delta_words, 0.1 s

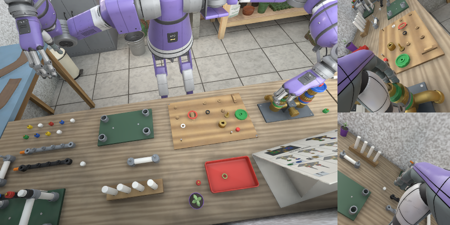R -425 347 442, 1 100 0, 14 0 -99, 96, tips 15 -12 123, 21 106 124, 4 106 125, -13 107 122. L 415 570 397, 0 100 1, 94 -1 35, 35, tips 15 -22 124, 24 -72 125, 6 -73 125, -10 -41 58. Base. Camera 663, -8 85 52, 100 9 0

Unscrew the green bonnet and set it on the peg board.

R right 0 tipaway 0 L right 1 down 1 tipnear 1 ccw 27 close 15t501484496i499510498m500508498r500499499 B500500500
